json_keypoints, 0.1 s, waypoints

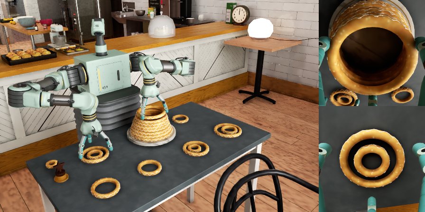R 405 -286 43, 0 0 -100, -68 -74 0, 142, tips 0 -80 146, 70 40 146, -69 40 147. L 419 42 139, 0 0 -100, 61 79 0, 142, tips 0 82 146, 70 -39 146, -70 -38 147. Base. Camera 1534 -763 759, -73 56 -40, 62 78 -3
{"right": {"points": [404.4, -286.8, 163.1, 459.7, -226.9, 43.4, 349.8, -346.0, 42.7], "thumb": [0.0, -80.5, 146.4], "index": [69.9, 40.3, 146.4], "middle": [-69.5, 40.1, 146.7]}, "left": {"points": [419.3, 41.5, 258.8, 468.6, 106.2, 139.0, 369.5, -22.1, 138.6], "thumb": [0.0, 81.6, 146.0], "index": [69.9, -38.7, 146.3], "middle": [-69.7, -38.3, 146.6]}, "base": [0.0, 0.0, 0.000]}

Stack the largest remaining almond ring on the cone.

{"right": {"points": [403.9, -285.6, 163.1, 459.1, -226.7, 42.9, 348.7, -345.4, 43.4], "thumb": [0.0, -80.7, 146.5], "index": [69.5, 39.6, 146.2], "middle": [-69.4, 40.6, 146.2]}, "left": {"points": [419.2, 41.4, 252.8, 465.1, 101.8, 133.1, 373.0, -17.7, 132.6], "thumb": [0.0, 77.6, 147.0], "index": [63.9, -35.7, 148.3], "middle": [-62.7, -35.3, 148.6]}, "base": [0.3, -0.7, -0.001]}
